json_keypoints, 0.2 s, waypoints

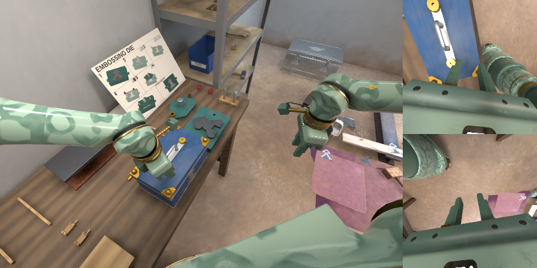R 310 -417 1017, 0 0 -100, 85 -53 0, 31. L 382 -24 1008, 6 -24 -97, -97 -25 0, 34. Base. Camera 100 -26 1501, 58 -21 -78, -34 -94 0
{"right": {"points": [310.4, -417.4, 1136.6, 288.5, -403.7, 1016.7, 332.1, -430.7, 1016.6]}, "left": {"points": [374.5, 4.0, 1124.6, 356.0, -31.1, 1008.2, 408.5, -17.4, 1008.3]}, "base": [0.0, 0.0, 0.000]}

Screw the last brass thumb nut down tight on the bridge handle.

{"right": {"points": [310.3, -417.0, 1136.7, 288.5, -403.4, 1016.8, 332.1, -430.4, 1016.7]}, "left": {"points": [355.7, 0.1, 1127.5, 351.8, -44.7, 1012.6, 399.2, -12.6, 1012.7]}, "base": [0.0, 0.1, 0.000]}
